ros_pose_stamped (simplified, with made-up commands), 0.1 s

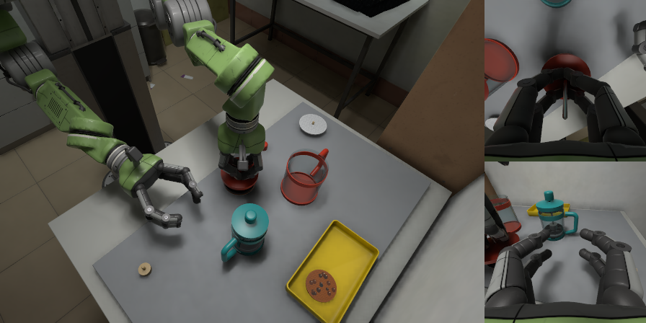R 578 -150 87, 95 20 -24, 20 -98 0, 45, tips 18 -31 147, 18 31 146, -18 31 146, -18 -32 146. L 583 2 75, 1 0 -100, -71 -70 0, 0, tips 19 2 144, 18 -7 145, -18 -4 145, -18 5 145. Base. Camera 825 -265 600, -39 44 -81, 71 70 4
right_pose: {position: {x: 0.5784, y: -0.1498, z: 0.0869}, orientation: {x: -0.783, y: -0.079, z: -0.613, w: 0.065}}
right_gripper: {position: 0.0454}
right_thumb: {thumb_x: 0.0185, thumb_y: -0.0309, thumb_z: 0.1467}
right_index: {index_x: 0.0184, index_y: 0.0305, index_z: 0.1463}
right_middle: {middle_x: -0.0184, middle_y: 0.0315, middle_z: 0.1463}
right_ring: {ring_x: -0.0184, ring_y: -0.0315, ring_z: 0.1464}
left_pose: {position: {x: 0.5833, y: 0.0015, z: 0.0749}, orientation: {x: -0.922, y: 0.386, z: -0.004, w: 0.001}}
left_gripper: {position: 0.0000}
left_thumb: {thumb_x: 0.0190, thumb_y: 0.0021, thumb_z: 0.1444}
left_index: {index_x: 0.0184, index_y: -0.0067, index_z: 0.1447}
left_middle: {middle_x: -0.0184, middle_y: -0.0041, middle_z: 0.1449}
left_ring: {ring_x: -0.0184, ring_y: 0.0047, ring_z: 0.1448}
base: {forward: 0.0000, left: 0.0000, turn_left: 0.000}

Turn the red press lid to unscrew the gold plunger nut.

right_pose: {position: {x: 0.5792, y: -0.1500, z: 0.0863}, orientation: {x: -0.784, y: -0.079, z: -0.613, w: 0.065}}
right_gripper: {position: 0.0456}
right_index: {index_x: 0.0184, index_y: 0.0308, index_z: 0.1464}
right_middle: {middle_x: -0.0184, middle_y: 0.0319, middle_z: 0.1462}
right_ring: {ring_x: -0.0184, ring_y: -0.0316, ring_z: 0.1463}
left_pose: {position: {x: 0.5822, y: 0.0020, z: 0.0662}, orientation: {x: -0.991, y: 0.137, z: 0.000, w: -0.001}}
left_thumb: {thumb_x: 0.0188, thumb_y: -0.0272, thumb_z: 0.1224}
left_index: {index_x: 0.0184, index_y: 0.0361, index_z: 0.1115}
left_middle: {middle_x: -0.0184, middle_y: 0.0397, middle_z: 0.1097}
left_ring: {ring_x: -0.0184, ring_y: -0.0385, ring_z: 0.1103}
base: {forward: 0.0001, left: 0.0000, turn_left: 0.000}
